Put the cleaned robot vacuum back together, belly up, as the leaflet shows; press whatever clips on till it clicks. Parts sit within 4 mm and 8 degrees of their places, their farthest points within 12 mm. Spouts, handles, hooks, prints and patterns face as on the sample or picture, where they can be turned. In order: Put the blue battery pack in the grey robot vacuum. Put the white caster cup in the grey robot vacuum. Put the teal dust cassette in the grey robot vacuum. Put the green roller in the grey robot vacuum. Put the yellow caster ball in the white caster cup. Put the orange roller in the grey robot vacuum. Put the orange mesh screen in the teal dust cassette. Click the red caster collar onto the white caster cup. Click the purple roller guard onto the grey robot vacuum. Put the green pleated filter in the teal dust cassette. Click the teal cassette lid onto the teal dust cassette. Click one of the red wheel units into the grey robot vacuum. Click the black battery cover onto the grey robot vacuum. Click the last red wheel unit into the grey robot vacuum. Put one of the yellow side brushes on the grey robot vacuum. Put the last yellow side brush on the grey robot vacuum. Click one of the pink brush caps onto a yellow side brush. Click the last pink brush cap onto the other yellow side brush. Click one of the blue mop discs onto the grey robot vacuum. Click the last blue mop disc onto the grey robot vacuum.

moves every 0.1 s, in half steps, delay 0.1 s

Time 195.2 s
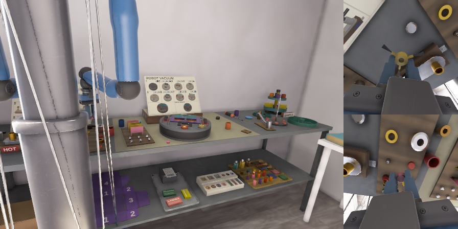C516 R394574483500600501574499567018e457524435 L344575485500600500583500444025e350525406

B499497500
B498492500
B497487500
B496483500
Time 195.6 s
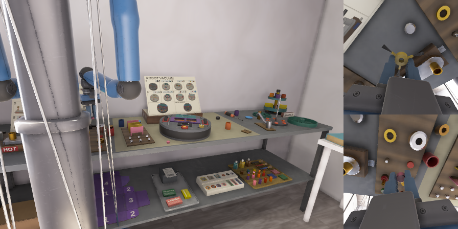C516 R396574483501600501574499567018e459524435 L345575485500600500583500444025e351525406

B494479500
B493475500
B493471499
B492468499
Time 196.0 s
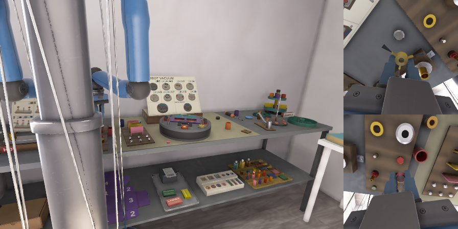C516 R408574484501600501574499567018e472524437 L358575487500600500583500444025e364525407

B491465500
B490461500
B490458500
B489456499
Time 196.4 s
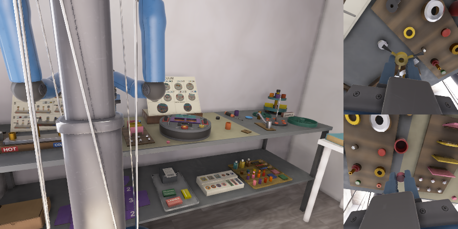C516 R423574486501600501574499567018e484524438 L372575488500600500583500444025e376525409

B488454499
B487452499
B487450500
B487448500
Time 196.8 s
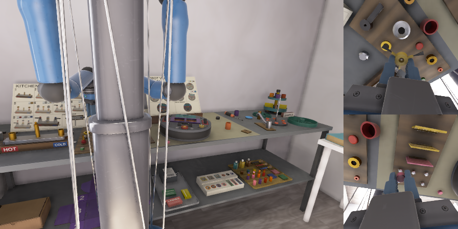C516 R447574489500600501574499567018e511524440 L397575491500600500583500444025e403525412

B487447500
B486447499
B486447499
B486446499
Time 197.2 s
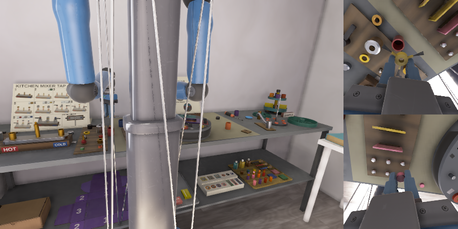C516 R469575491500600501574499567018e529524442 L418575493500600500582500443025e421525414

B487446500
B487447500
B487448500
B487449499
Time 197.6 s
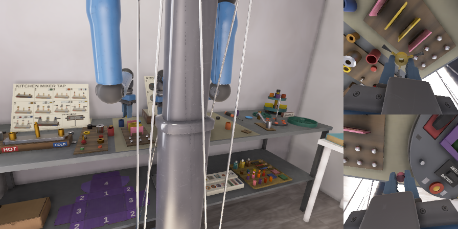C516 R493574493500600501574499567018e553524445 L443575496500600500582500443025e445525416

B487451499
B488453499
B488456500
B489458500
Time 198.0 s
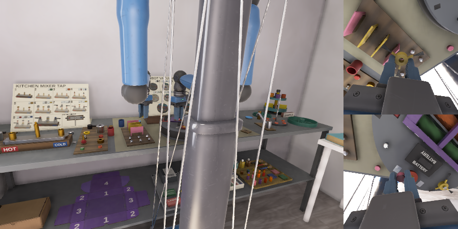C516 R518574496500600501575499567018e580524447 L467574498500600500582500443025e473525419

B490461500
B491464500
B492467500
B493470499
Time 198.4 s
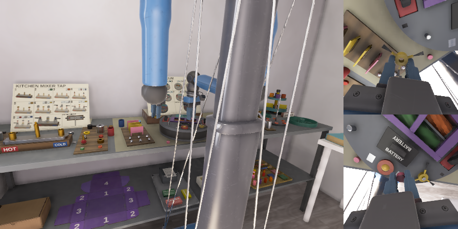C516 R534574497500600501575499567018e597524449 L484574500500600500582500443025e489525421

B493474499
B494478500
B495482500
B497487500
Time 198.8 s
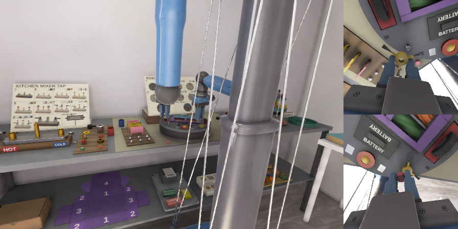C516 R544574498500600501575499567018e606524450 L494574501499600500582500443025e498525421

B498491500
B499495500
hold
hold
